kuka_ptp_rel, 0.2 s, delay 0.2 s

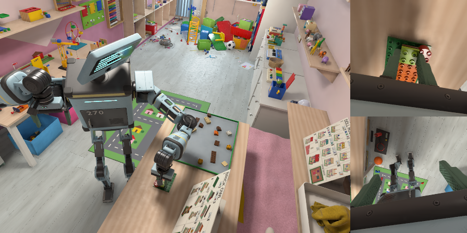R joints 141 34 -77 97 -58 115 -108, 400 -164 425, 0 0 -100, 0 -100 0, 110. L joints 82 46 -62 93 71 -98 10, 518 298 52, -2 1 -100, -51 -86 0, 31. Torso joints 458. Base. Camera 1150 167 1081, -73 19 -65, 19 98 8

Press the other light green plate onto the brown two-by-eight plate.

L: PTP_REL {A1 -0.18, A2 0.02, A3 -0.04, A4 -0.04, A5 -0.11, A6 0.20, A7 -0.06}
L: GRIP(0.0)
